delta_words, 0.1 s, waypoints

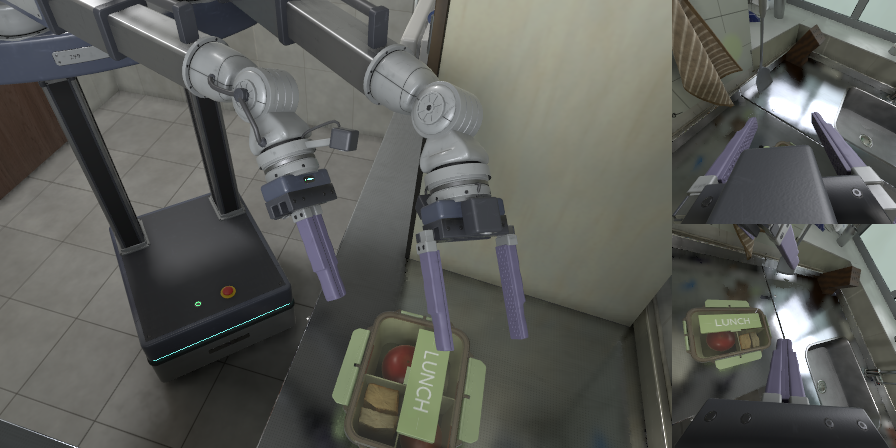R -6 462 337, 33 64 -69, -59 -43 -68, 0. L 147 442 266, 11 56 -82, -93 -22 -28, 80. Camera 731, 0 72 69, 100 1 0

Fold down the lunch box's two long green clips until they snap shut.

R down 34 tipaway 1 open 1 L right 1 down 34 tipaway 0
